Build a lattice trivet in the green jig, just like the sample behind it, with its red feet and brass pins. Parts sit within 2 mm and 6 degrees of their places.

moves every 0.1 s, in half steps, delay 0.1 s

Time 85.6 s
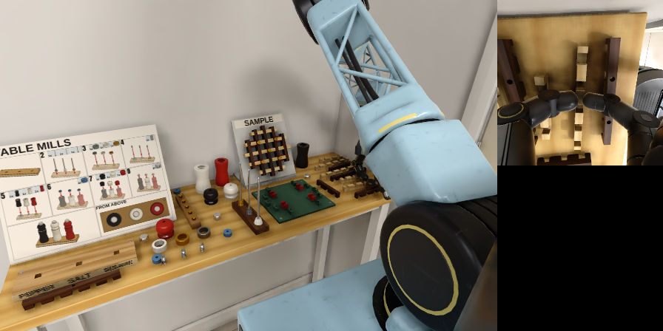C526 R606632481506600498535496406005t500485659i530624657m500513661r470625657e539493415

R492470497t500504498i500493506m500494497r500494505
R468454485t500505498i500492506m500494497r500493506e471468473
R442450473500498500500t500505497i500493505m500493496e453456459
R415462463500496500500t500506497i500493505m500492496r500494504e441454451
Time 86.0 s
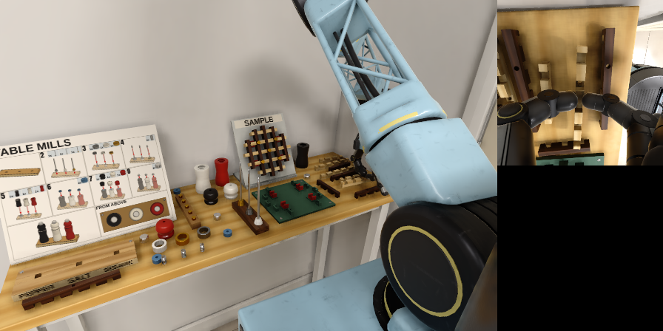C526 R602625479506600498535496406005t500485658i530617663m500512660r470618662e536489412

R402478458500494500500i500494504m500491495
R397490455499494498500t500507496i500494504r500495503
R395496453i500494504m500490494r500493504
R395500453497496500500i500495504m500489494r500493505
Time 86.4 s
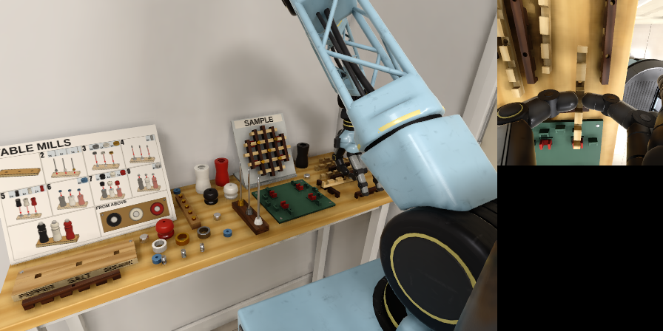C526 R581621470507600499539496408004t500485658i530610668m500513660r470612666e524479401

R395500453497496500500t500508495i500495503m500488493r500493504
R395500453497494500500i500495503m500487493r500494504
R395500453
R404502457500496500500t500509495i500496502m500486492r500495503
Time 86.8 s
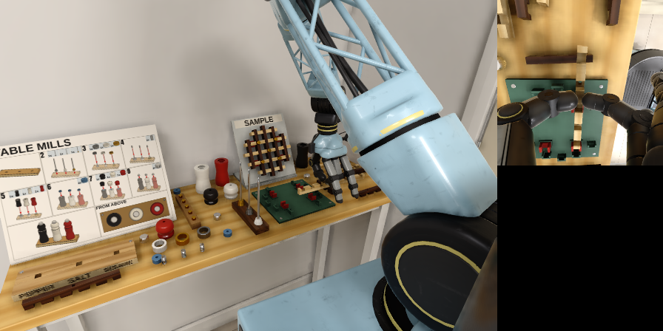C526 R556621458507600498542495409004t500485659i530603672m500512660r470604672e508473387

R413506462500496500500t500510494i500495502m500485491r500495502
R438512472i500495503r500495502
R466516485i500495502m500484491r500496502
R488512495
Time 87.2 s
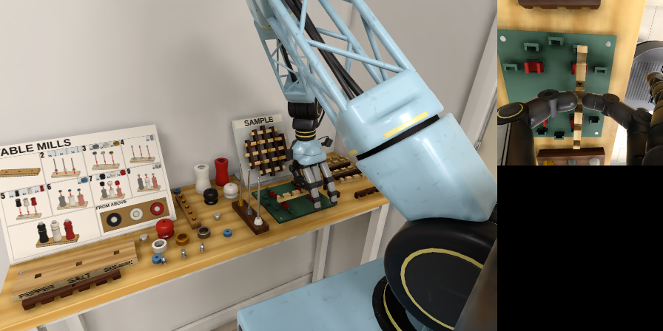C526 R543623452508600499543495410004t500485659i530599674m500512660r470598674e502471380

Ri500497501r500497501
R500500500
R501500502
hold
